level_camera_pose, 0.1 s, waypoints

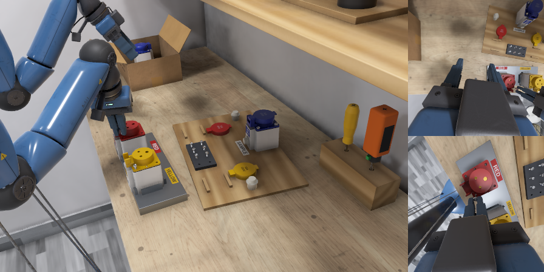R -253 483 818, -2 97 24, 100 0 9, 8. L -241 357 1052, 51 85 13, 25 0 -97, 58. Base. Camera 614, -4 54 84, 100 7 0
R437621455498597524600500509008 L440589513551585513525500403058 B500500500

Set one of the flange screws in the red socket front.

R436622454498597524600500509007
